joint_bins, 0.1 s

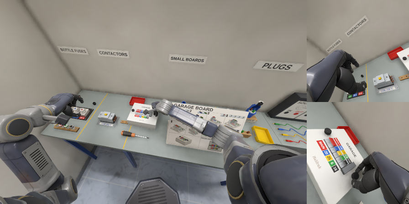R joints 35 48 -85 85 22 -61 45, 562 -92 98, 3 0 -100, 99 16 3, 10, tips 14 28 124, 15 63 125, 7 43 73, -10 40 65, -21 38 59. L joints 51 31 -24 126 39 -94 -7, 467 284 346, 38 -6 -92, -91 14 -39, 32, tips 15 -15 125, 15 -78 126, 7 -44 74, -10 -40 66, -22 -39 59. Torso joints 685. Base. Camera 112 -11 725, 66 -10 -74, -15 -99 0

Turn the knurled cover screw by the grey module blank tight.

125 126 130 128 122 122 136 0 129 132 127 129 125 127 128 128 127 128 128 127 128 128 128 128 128 128 128 128 128 128 83 128 128 128 128 128 128 128 128 128 128 128 128 128 128 128 128 128 128 128
